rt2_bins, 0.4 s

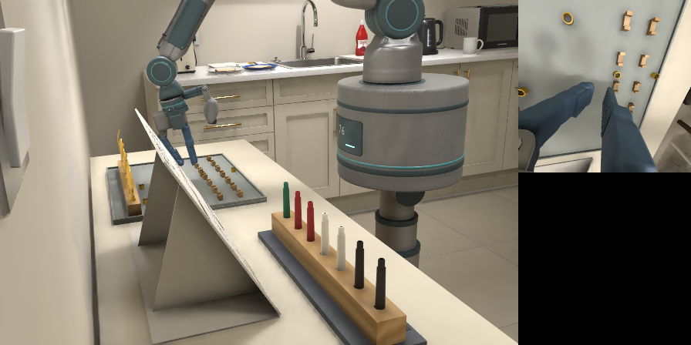R 570 -119 65, -20 5 -98, -96 18 21, 19. Base. Camera 785 1216 444, -28 -91 -30, -95 30 -4

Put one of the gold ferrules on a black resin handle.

0 109 105 126 127 132 116 202 128 128 128
